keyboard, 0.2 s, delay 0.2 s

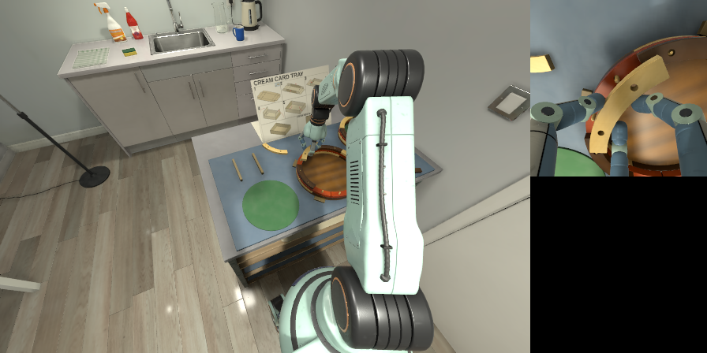R 200 608 608, 0 100 -1, 79 0 -61, 30, tips 0 -25 147, 20 13 146, -18 12 146. Base. Head -22 53. Camera 696, 0 80 60, 100 0 0

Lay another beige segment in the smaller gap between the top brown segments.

> a3 f2 s1 x15
